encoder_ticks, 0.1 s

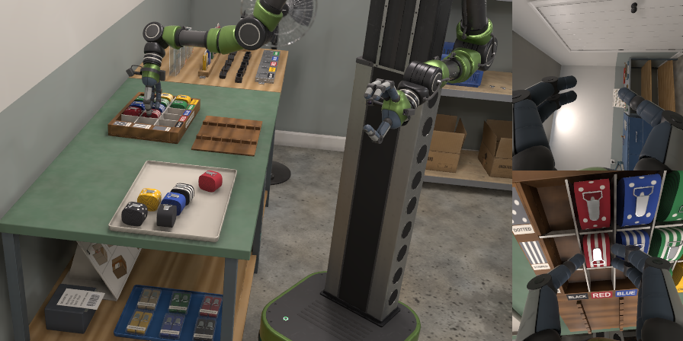R joints 70 20 65 38 -94 76, 305 -658 66, -2 -2 -100, -84 -54 2, 39, tips 0 -28 145, 12 28 147, -12 27 147. L joints 3 -41 136 2 -35 -10, 441 220 349, 99 -6 16, 17 11 -98, 55, tips 0 37 135, 12 -35 135, -12 -36 136. Torso joints 817. Base. Camera 1642 870 845, -70 -56 -44, -65 76 7
2848,2274,2789,2477,978,2916,39,0,-28,145,12,28,147,-12,27,147,2078,1585,3592,2067,1646,1939,55,0,37,135,12,-35,135,-12,-36,136,817,0,0,2048

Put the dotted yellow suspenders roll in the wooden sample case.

2839,2258,2849,2481,949,2950,40,0,-29,145,12,27,146,-12,28,147,2079,1585,3592,2069,1646,1937,55,0,37,134,12,-36,136,-12,-36,136,817,0,0,2048
